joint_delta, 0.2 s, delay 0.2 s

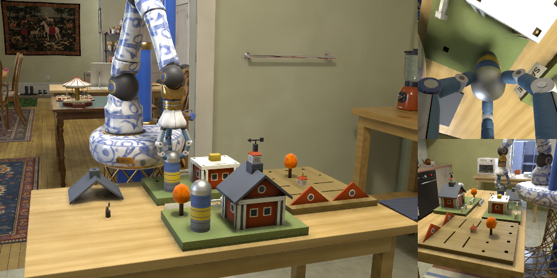R joints -49 13 -7 138 3 30 20, 283 204 125, 0 0 -100, 94 33 0, 44, tips 0 -29 145, 27 16 145, -27 16 145. Torso joints 580. Base. Camera 1735 367 488, -98 -3 -21, -4 100 2

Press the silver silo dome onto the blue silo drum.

R500498500499500503500528t500484500i513508499m487508499 T501 B500500500
